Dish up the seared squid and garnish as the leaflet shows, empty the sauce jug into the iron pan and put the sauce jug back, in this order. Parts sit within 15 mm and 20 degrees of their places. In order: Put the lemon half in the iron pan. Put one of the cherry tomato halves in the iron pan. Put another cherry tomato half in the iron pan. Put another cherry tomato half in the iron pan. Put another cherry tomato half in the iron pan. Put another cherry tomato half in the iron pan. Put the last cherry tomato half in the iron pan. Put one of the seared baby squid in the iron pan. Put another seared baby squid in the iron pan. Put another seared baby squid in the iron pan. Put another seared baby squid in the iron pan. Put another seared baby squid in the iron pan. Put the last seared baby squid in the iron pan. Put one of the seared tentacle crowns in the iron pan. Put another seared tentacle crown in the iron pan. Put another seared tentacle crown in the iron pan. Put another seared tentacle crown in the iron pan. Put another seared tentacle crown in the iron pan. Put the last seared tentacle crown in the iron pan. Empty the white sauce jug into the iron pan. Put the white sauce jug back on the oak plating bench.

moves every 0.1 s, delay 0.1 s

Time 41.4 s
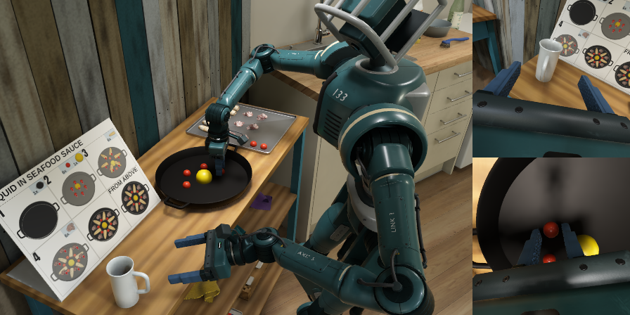C534 R486710545500600500483500401034e526635606 L462684418403526503503500600094e570651368

R514464514500502500500
R525470524500506500500
R533480532500510500503
R537490537500511499500
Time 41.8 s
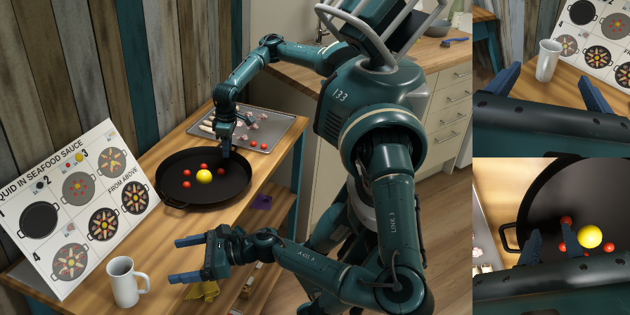C534 R495697555499600500474500403037e537630617 L462684418403526503503500600094e570651368

R538496538500511499500
R539500538500511500500
R539502537500511500500
R538504537500511499500
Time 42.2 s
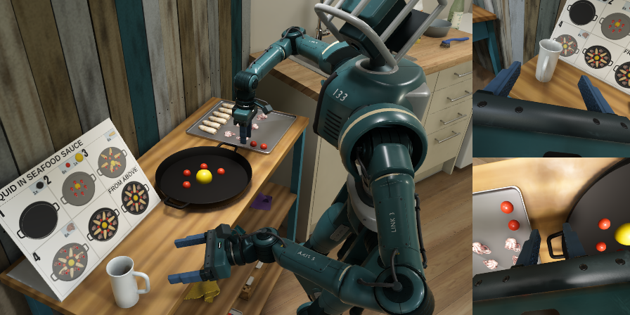C534 R512696572499600500459499409037e560628629 L462684418403526503503500600094e570651368

R534506534500509499500
R527510527500506499500
R519513518
R510510509
